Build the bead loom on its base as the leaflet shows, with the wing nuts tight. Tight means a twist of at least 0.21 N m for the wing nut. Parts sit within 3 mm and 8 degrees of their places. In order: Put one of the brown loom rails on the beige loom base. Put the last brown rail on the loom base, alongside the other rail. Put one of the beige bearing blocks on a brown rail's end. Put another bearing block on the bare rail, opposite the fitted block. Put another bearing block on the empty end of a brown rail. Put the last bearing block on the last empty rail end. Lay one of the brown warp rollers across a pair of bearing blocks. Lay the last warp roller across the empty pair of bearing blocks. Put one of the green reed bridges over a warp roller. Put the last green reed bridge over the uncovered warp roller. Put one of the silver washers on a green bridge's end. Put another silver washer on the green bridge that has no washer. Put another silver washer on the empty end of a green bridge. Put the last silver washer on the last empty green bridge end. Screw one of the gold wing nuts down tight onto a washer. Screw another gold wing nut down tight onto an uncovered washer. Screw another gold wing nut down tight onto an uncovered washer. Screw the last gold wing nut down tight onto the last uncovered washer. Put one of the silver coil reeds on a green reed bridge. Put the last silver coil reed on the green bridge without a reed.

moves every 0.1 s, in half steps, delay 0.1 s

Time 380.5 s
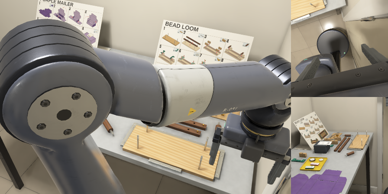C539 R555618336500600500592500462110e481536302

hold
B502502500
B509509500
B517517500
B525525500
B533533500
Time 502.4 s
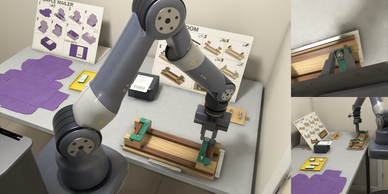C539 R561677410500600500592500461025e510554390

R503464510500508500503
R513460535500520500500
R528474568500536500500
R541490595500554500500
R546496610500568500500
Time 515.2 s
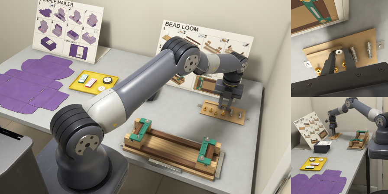C539 R592693469500600500592500462025e530601423

R498500498500500500475
hold
hold
hold
R500494498
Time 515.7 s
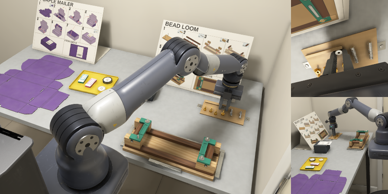C539 R592694469500600500592500462017e530601423

R498474498496500502500
R496448496492500503500
R485424489490500503500
R468412479490500505500
R440412463490500505500
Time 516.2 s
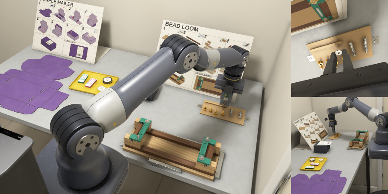C539 R591684468498600495592500462017e528597423

R417422447488500505500
R400444437488500505500
R394466433488500505500
R387482430488500505500
R387492428490500505500
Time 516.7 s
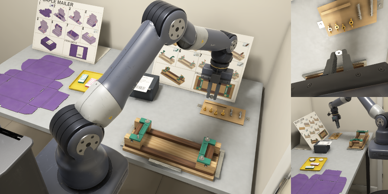C539 R569667455495599486593500462017e514569415

R385496428490502505500
R387498430488502505500
R387500430488500505500
R385500428491500507500
R387498430491500507500
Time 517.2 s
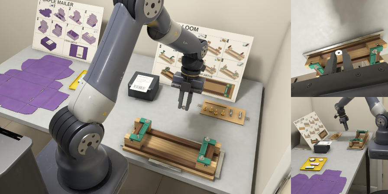C539 R538666436491597477592499462017e497552406

R387498430488500505500
R392498433488500505500
R402500439490500505500
R419508449490500505500
R436514460488500505500
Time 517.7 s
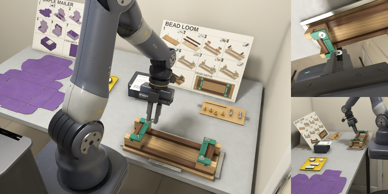C539 R509665418487594468592500462017e483543398

R462522475488502505500
R483526487490502505500
R495518494
hold
hold
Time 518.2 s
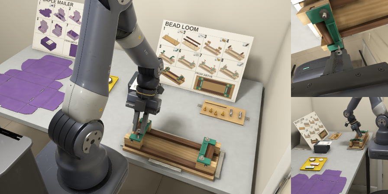C539 R499671412483590460592500461017e483544401

hold
hold
hold
R500500500
hold
R502500500
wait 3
